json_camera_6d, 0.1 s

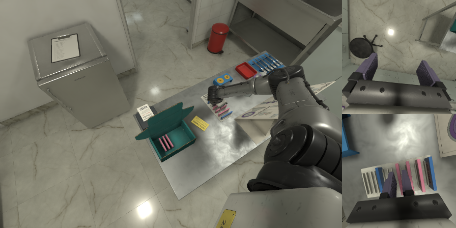R 311 -72 966, 46 19 87, 48 77 -42, 16. L -396 470 163, -11 24 97, 81 -54 22, 94. Base. Head -54 62. Camera 874, 0 -48 -88
{"right": {"position": [0.311, -0.072, 0.966], "rotation": [0.751, -0.606, -0.263, 0.475, 0.772, -0.422], "gripper": 0.016}, "left": {"position": [-0.396, 0.470, 0.163], "rotation": [-0.575, -0.807, 0.135, 0.811, -0.541, 0.224], "gripper": 0.094}, "base": [0.000, 0.000, 0.000], "head": [-0.940, 1.074]}

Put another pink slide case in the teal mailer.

{"right": {"position": [0.311, -0.065, 0.981], "rotation": [0.751, -0.605, -0.263, 0.476, 0.773, -0.420], "gripper": 0.016}, "left": {"position": [-0.396, 0.470, 0.164], "rotation": [-0.576, -0.807, 0.135, 0.811, -0.541, 0.224], "gripper": 0.094}, "base": [0.000, 0.000, 0.000], "head": [-0.938, 1.074]}
